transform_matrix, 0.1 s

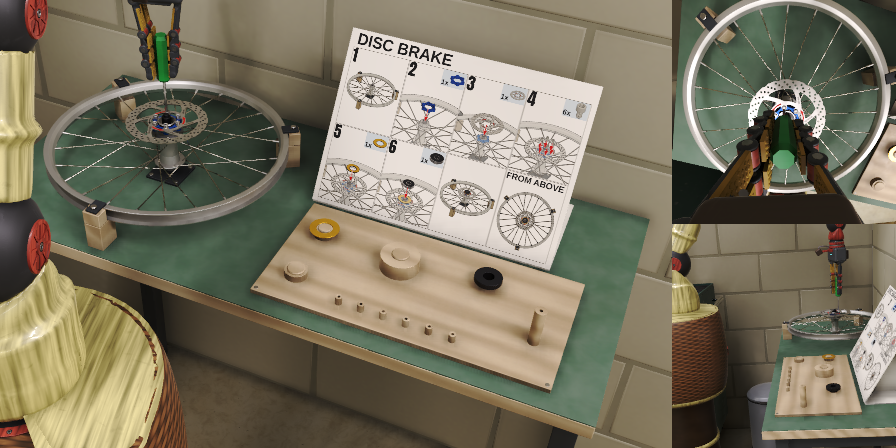R 703 -7 201, 0 0 -100, 0 -100 0, 21. Base. Camera -619 -385 969, 78 4 -63, 9 -99 4
matrix: 1.000 0.002 -0.001 0.703 0.002 -1.000 0.001 -0.007 -0.001 -0.001 -1.000 0.201; gripper: 0.021
base: 0.000 0.000 0.000

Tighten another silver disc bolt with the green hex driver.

matrix: 0.848 0.531 0.004 0.704 0.531 -0.848 0.004 -0.008 0.006 -0.001 -1.000 0.200; gripper: 0.012
